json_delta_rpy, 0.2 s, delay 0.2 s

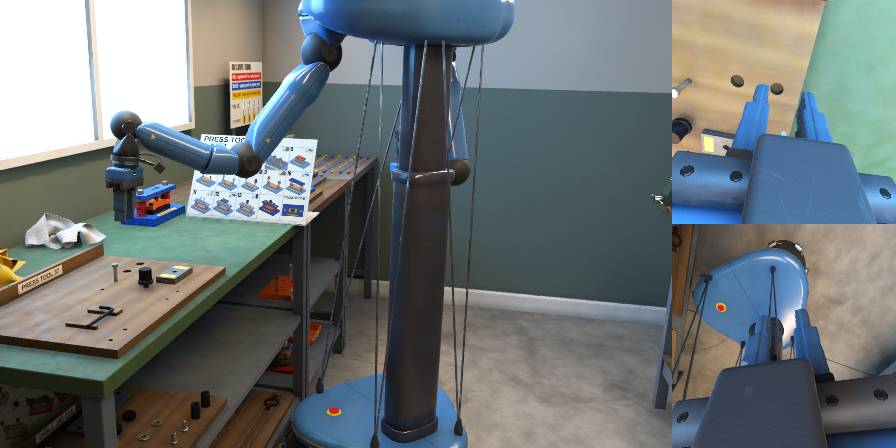R 250 -251 910, 0 0 -100, -21 -98 0, 21. L 139 762 989, 0 8 -100, 68 -73 -6, 28. Base. Camera -1457 1227 1376, 80 -55 -24, -57 -82 2

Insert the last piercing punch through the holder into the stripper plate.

{"left": {"position": {"x": -42.4, "y": 21.0, "z": -7.6}, "rotation": {"roll": -1.9, "pitch": 0.0, "yaw": -0.1}}}
